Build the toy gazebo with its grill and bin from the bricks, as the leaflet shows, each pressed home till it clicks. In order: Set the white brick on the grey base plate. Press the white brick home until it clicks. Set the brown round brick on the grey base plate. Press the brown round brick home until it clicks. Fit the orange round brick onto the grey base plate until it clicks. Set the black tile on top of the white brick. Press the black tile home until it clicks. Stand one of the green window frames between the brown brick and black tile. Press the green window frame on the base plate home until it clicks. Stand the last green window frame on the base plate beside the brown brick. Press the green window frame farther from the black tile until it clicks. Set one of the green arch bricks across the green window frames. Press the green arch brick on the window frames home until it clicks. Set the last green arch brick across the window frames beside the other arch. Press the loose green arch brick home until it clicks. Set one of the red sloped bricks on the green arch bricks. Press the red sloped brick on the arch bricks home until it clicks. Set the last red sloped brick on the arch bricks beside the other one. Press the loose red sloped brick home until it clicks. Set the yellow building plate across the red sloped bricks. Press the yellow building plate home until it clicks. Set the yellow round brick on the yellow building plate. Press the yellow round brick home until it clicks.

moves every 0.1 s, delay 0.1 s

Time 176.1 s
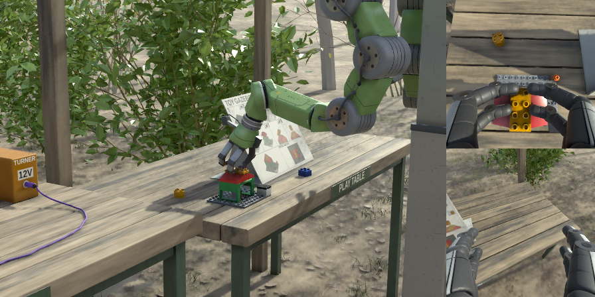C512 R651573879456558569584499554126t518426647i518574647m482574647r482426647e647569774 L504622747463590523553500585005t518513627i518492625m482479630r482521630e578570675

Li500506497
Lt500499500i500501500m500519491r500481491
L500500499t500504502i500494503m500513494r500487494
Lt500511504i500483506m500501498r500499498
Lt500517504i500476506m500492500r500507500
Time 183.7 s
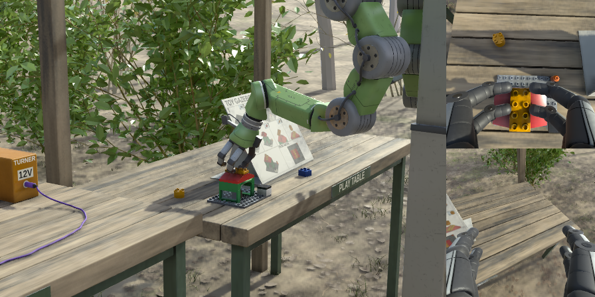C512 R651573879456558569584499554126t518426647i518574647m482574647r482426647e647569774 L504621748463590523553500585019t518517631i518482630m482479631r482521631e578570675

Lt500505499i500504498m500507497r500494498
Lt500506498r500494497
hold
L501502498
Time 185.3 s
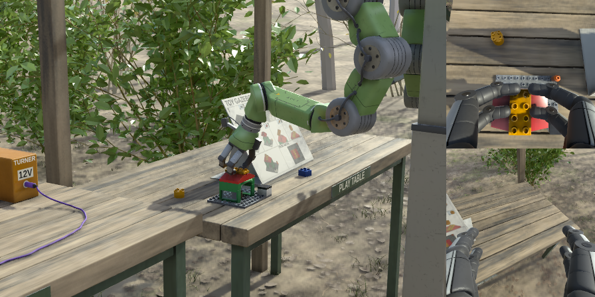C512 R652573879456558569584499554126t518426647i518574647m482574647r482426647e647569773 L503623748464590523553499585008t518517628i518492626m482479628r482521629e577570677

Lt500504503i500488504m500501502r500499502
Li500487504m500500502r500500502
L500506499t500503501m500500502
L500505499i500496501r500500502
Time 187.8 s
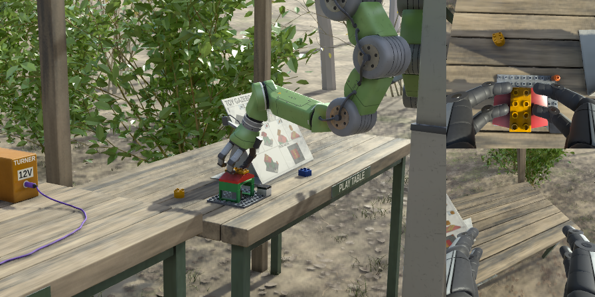C512 R651573879456558569584499554126t518426647i518574647m482574647r482426647e647569774 L504622747463590523553500585036t518527630i518475630m482472630r482528630e578570675

L500498499
L500494499
L500489499
L500483499r500499500
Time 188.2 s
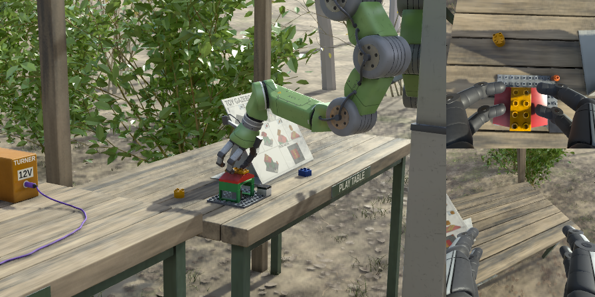C512 R651573879456558569584499554126t518426647i518574647m482574647r482426647e647569774 L504621747463590523553500585042t518529631i518471630m482471630r482530630e578570675

L500481499
L500481499
L500484498
L500490499
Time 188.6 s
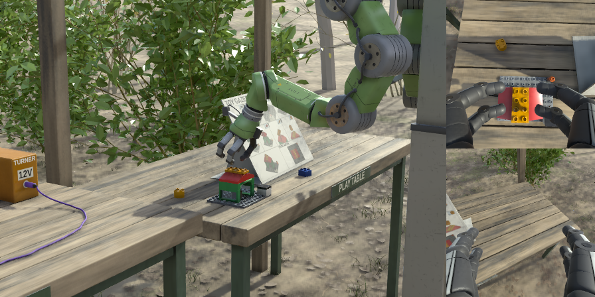C512 R651573879456558569584499554126t518426647i518574647m482574647r482426647e647569773 L504613747463590523553500585042t518529631i518471630m482471630r482529630e578568676

hold
hold
hold
hold
L500512499
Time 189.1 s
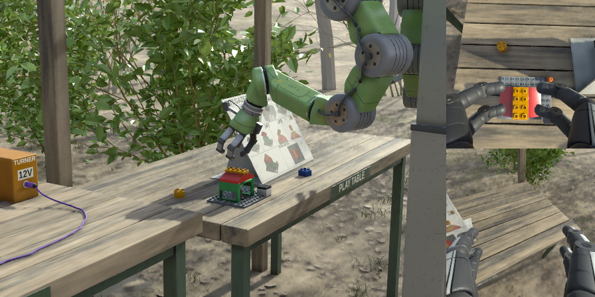C512 R651573879456558569584499554126t518426647i518574647m482574647r482426647e647569773 L504612747463590523553500585042t518529631i518471630m482471630r482529630e577568676

L500523499t500497500i500502500m500503500r500498500
L500526499t500491500i500508500m500508500r500492500
L500521499t500488500i500512500m500512500r500488500
L500513499i500512500m500512500r500488500
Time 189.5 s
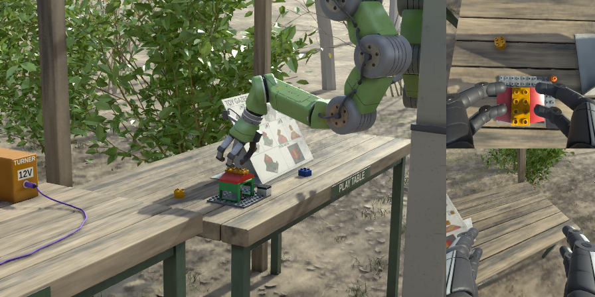C512 R651573879456558569584499554126t518426647i518574647m482574647r482426647e647569773 L504620747463590523553500585032t518523631i518475630m482475630r482525630e578570675

Lt500494500i500505500m500505500r500495500
Lt500502500i500500499m500501500r500499500
Lt500505498i500504497m500507496r500494497
Lt500505499i500504498m500507497
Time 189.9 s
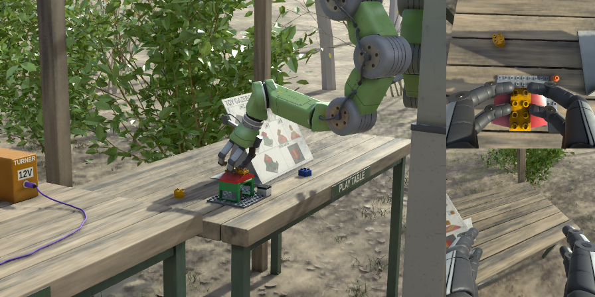C512 R652573879456558569584499554126t518426647i518574647m482574647r482426647e647569773 L504622748463590523553500585019t518518631i518482630m482479631r482521631e578570675

Li500503499r500494498
L501505498t500501500m500506498
L501509498
L502513497
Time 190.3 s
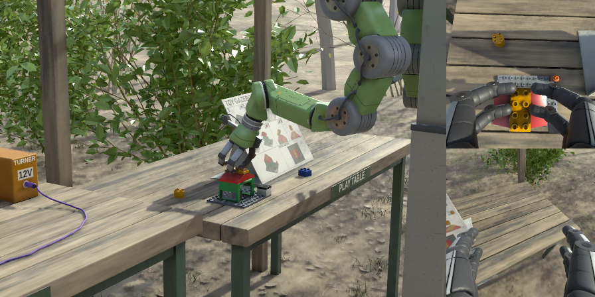C512 R651573879456558569584499554126t518426647i518574647m482574647r482426647e647569773 L504622748463590523553500585019t518521630i518486628m482479630r482521630e578570675

L502515496t500499500i500501500m500508498r500493498
L502519495500500499500t500499499i500502499m500509498r500492498
L503523494t500498499i500503499r500491499
L504526494m500510499r500490499
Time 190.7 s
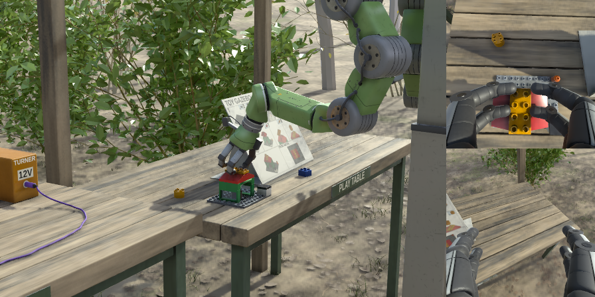C512 R652573879456557569584499554126t518426647i518574647m482574647r482426647e647569773 L504623748462590524553499585017t518521629i518487628m482478627r482522627e578570675

L505530493t500498499i500503499m500511499r500489499
L506534492t500497499i500504499m500514500r500487500
L506537491t500497499i500504498m500515500r500487500
L507537490t500497499i500504498m500516501r500486501
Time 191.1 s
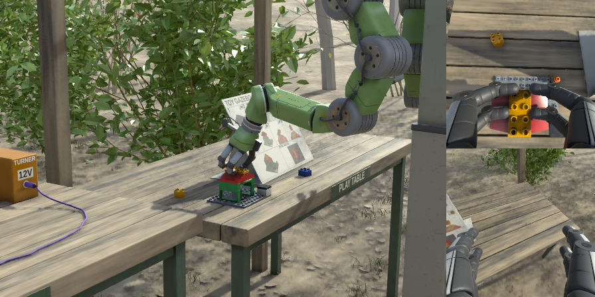C512 R652573879456557569584499554126t518426647i518574647m482574647r482426647e647569773 L504624748462589524553499585011t518518628i518491627m482477624r482522624e577570676

L497502500500500500500
Lt500500501i500499501m500513503r500488503
Lt500503502i500492503m500506502r500494502
Lt500505503i500486505m500501502r500499502
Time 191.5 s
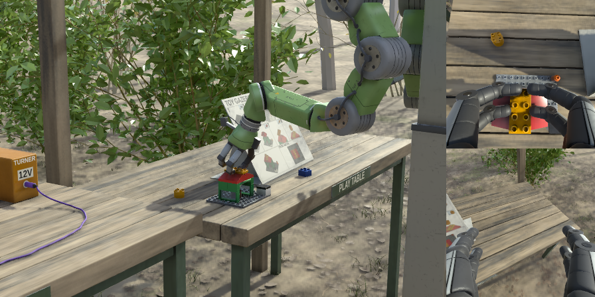C512 R651573879456558569584499554126t518426647i518574647m482574647r482426647e647569773 L503623748464590524553499585007t518516628i518493626m482479628r482521629e577570676

Lm500500502r500500502
hold
L500505499m500501503r500499502
L500505499500500500500
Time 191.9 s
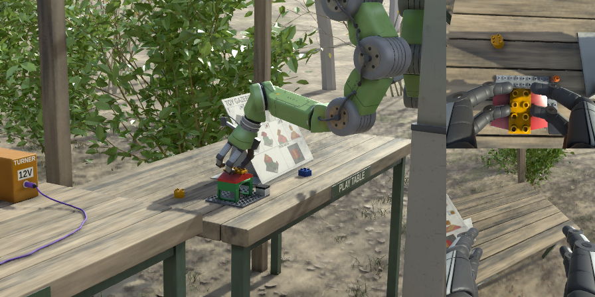C512 R652573879456558569584499554126t518426647i518574647m482574647r482426647e647569774 L503623749463590524553499585024t518521630i518480630m482478628r482522629e577570676

L500504499m500501503r500499502
R499500499 L500503499m500502503r500499502
L500502499m500502503
L500502499
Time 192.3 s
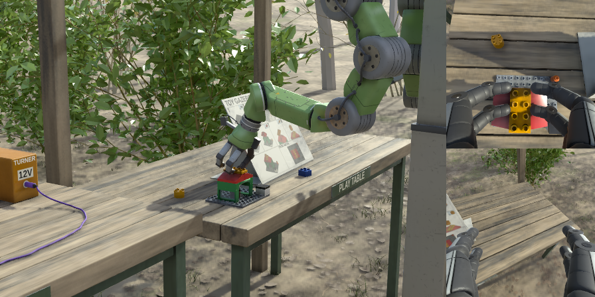C512 R652573879456558569584499554126t518426647i518574647m482574647r482426647e647569773 L503622748463590524553499585025t518521630i518480630m482478630r482522631e577570676

L500501499r500498501
L500501498r500497500
L501501498t500495500i500505500m500501499r500498499
L503502497499500500500
L504502497
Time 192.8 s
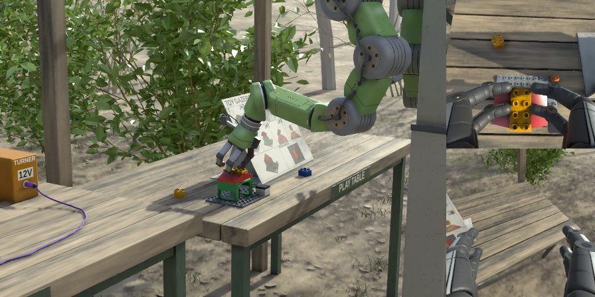C512 R651573879456558569584499554126t518426647i518574647m482574647r482426647e647569773 L503622748463590524553499585020t518518630i518482630m482478632r482523632e578570675

L503501497t500502500i500501500m500502499r500498499
Lt500500499i500504498m500508497r500492497
Lt500494496i500512494m500516493r500484493
Lt500488493i500518488m500523487r500477487
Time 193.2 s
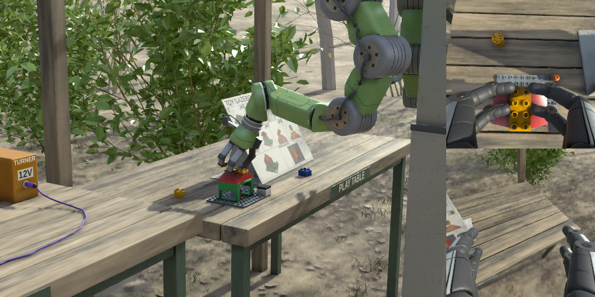C512 R651573879456558569584499554126t518426647i518574647m482574647r482426647e647569773 L504622748463590523553500585015t518517630i518486629m482478631r482522631e578570675

Lt500489494i500516490m500523487r500477487
Lt500495496i500508494
L500500499t500502501i500499500m500515492r500485492
L500499499t500512504i500485506m500501498r500499498
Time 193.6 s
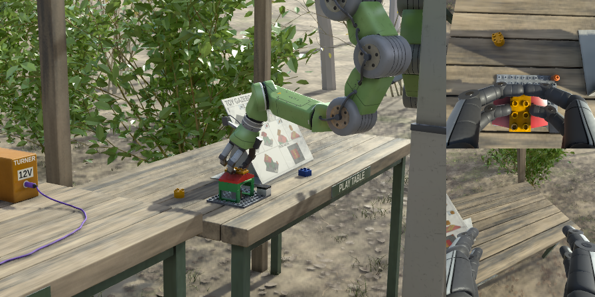C512 R651573879456558569584499554126t518426647i518574647m482574647r482426647e647569773 L504622748463590523553500585000t518510625i518496623m482479630r482521630e578570675

Lt500518505i500475507m500492500r500508500
Lt500517505i500477506m500491500r500509500
Lt500510503m500491501r500509501
Lm500496501r500504501
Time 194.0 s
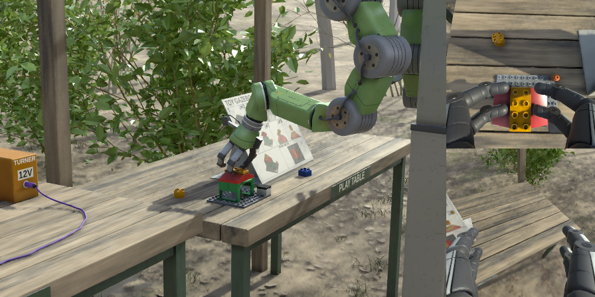C512 R651573879456558569584499554126t518426647i518574647m482574647r482426647e647569773 L504622747463590523553500585040t518529631i518473630m482471630r482529630e578570675

L500498499m500499500r500501500
L500494499t500500499m500501500r500499500
L500490499
L500484499
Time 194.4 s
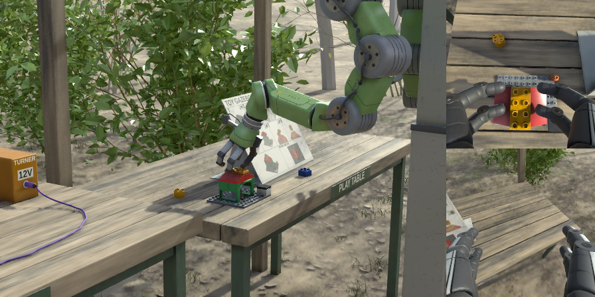C512 R651573879456558569584499554126t518426647i518574647m482574647r482426647e647569773 L504620747463590523553500585043t518530631i518471630m482470631r482530631e578569675

L500480499
L500480499
L500484499
L500491499
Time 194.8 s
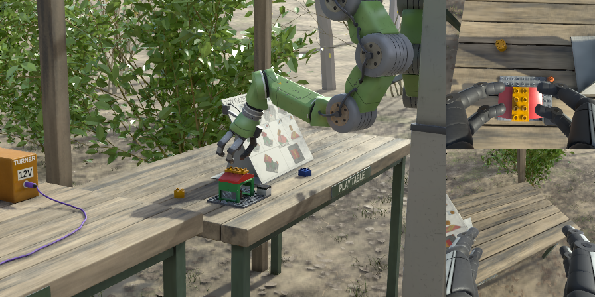C512 R651573879456558569584499554126t518426647i518574647m482574647r482426647e647569773 L504613747463590523553500585043t518530631i518471630m482471631r482530631e578568675

hold
L500500499
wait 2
Lt500499500
Lt500494500i500505500m500505500r500495500
hold
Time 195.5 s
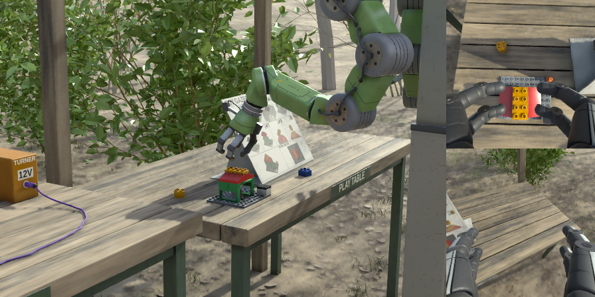C512 R651573879456558569584499554126t518426647i518574647m482574647r482426647e647569773 L504612747463590523553500585040t518528631i518472630m482471631r482529631e578567676

Li500505500m500505500r500495500
Lt500498500i500505500m500505500r500495500
Li500505500m500505500r500495500
Lt500498500i500505500m500505500r500495500
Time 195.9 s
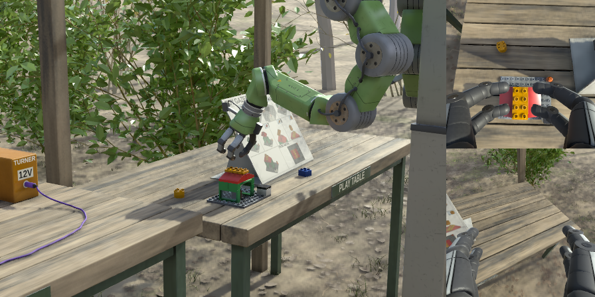C512 R651573879456558569584499554126t518426647i518574647m482574647r482426647e647569773 L504612747463590523553500585029t518523631i518478630m482478630r482522631e578567676

Lt500497500i500505500m500505500r500495500
Lt500496500i500505500m500505500r500495500
Lt500496500i500505500m500505500r500495500
Lt500496500i500505500m500505500r500495500
